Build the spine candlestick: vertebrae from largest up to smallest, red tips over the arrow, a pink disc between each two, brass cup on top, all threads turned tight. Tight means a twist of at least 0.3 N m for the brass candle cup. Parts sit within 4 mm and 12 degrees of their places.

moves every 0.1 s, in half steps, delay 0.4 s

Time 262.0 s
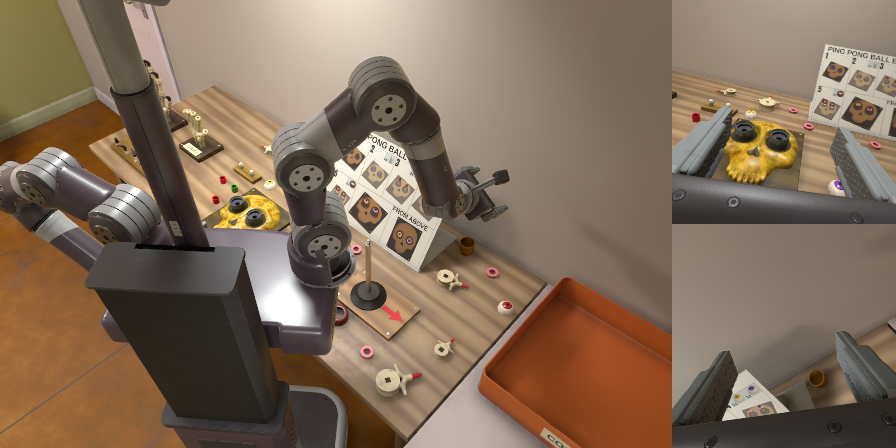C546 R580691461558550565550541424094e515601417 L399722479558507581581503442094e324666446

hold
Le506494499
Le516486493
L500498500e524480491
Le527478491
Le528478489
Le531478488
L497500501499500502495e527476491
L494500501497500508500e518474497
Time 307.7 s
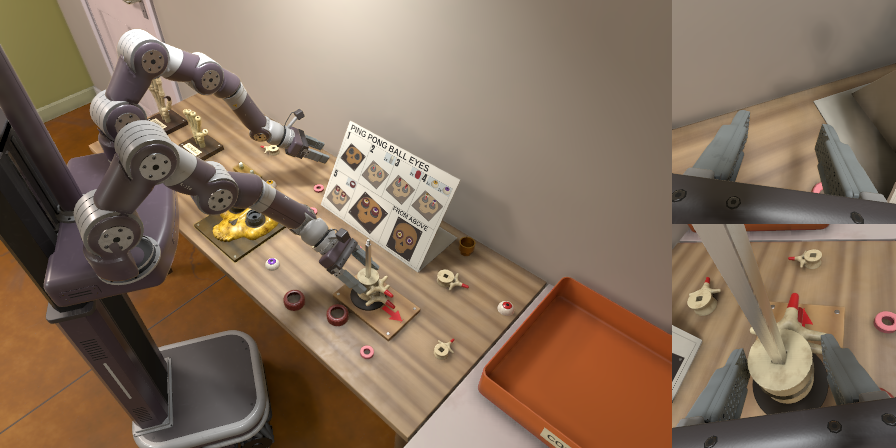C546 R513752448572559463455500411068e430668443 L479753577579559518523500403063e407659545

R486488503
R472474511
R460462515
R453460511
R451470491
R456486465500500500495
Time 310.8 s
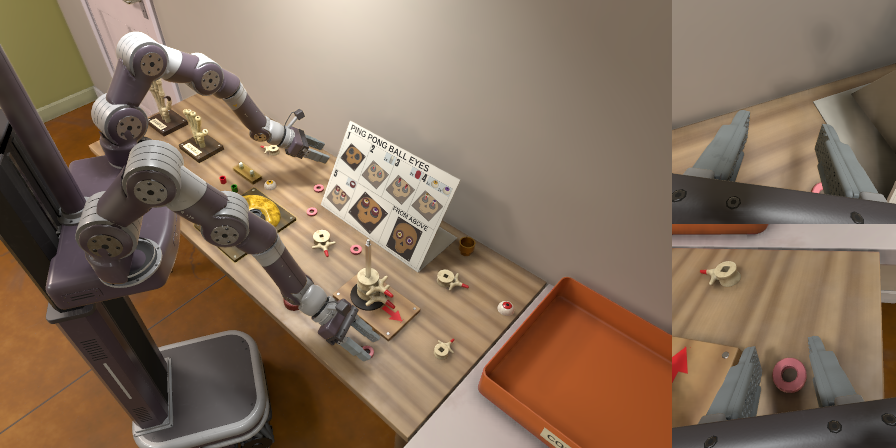C546 R513767407574558465457500410046e440671423 L480753577579559518523500403063e406659545

hold
hold
R498504499
R498500499501500503495
hold
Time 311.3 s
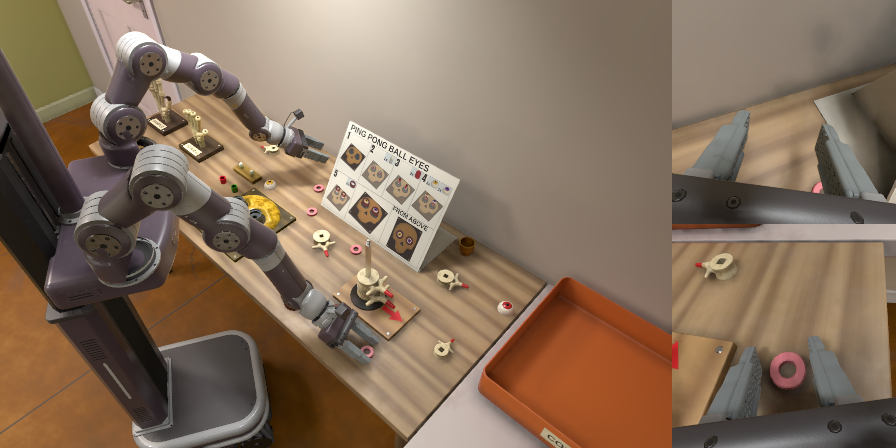C546 R513770407574557465457500409046e440675423 L479753577579559518523500403063e406659545

R498500499499500502495
hold
R498500496500500500495
hold
R497500498500500500495
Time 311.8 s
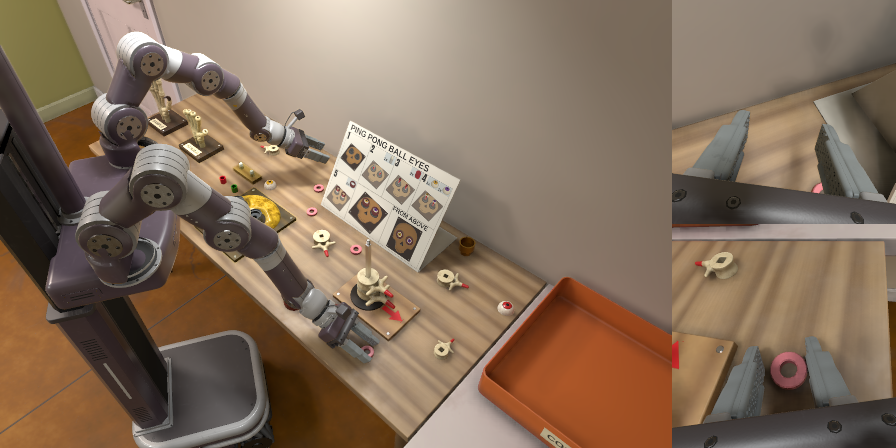C546 R513770407574558466458500409036e440674423 L480753577579559518523500403063e406659545

R498500499
R498498499 L498498496
R498488499 L493498484500506500500
R498472499 L488498469502512501500
R493450503 L481500448502520501500
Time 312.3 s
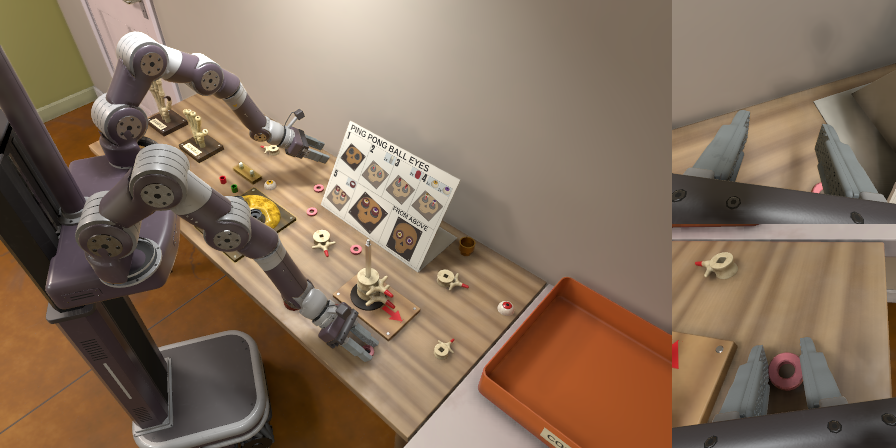C546 R513770407574558465458500409031e440674423 L479753577579559518523500403063e406659545

R484432507 L475502430499528502500
R473420516 L474500418499534502500
R460418527 L475500411499536502500
R452416531 L477502408499538502500
R449418532 L483502410501538503500
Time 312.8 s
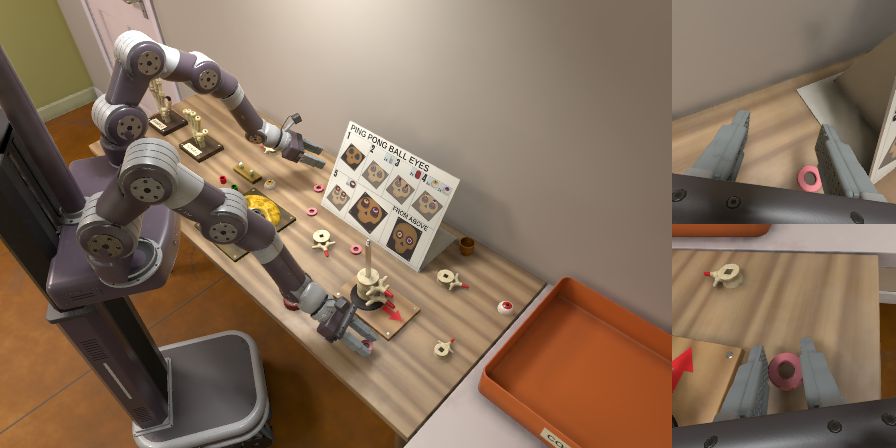C546 R512763407574558466458500409031e439669423 L477753569580559510512501401063e405658544

R448420534 L489502411501538503500
R448420534 L493504409501538503500
R448420534 L499502407499538502500
R448420534 L505500409499538502500
R449422532 L513500411502538501500
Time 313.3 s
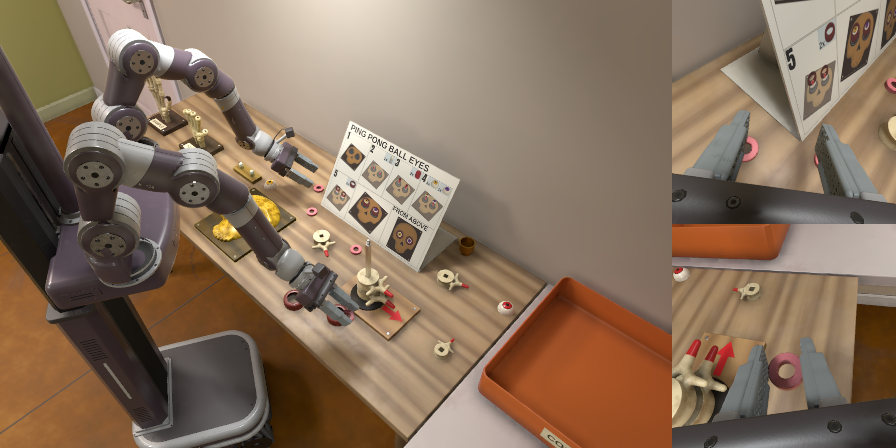C546 R500741415574558466458500409031e429647427 L471753546577561483479501402063e405654541

R451424533 L517502412502538501500
R456430529 L522502412501538503500
R461438525 L525502414501536503500
R471454520 L527500423502534501500
R481470512 L525500433502530501500
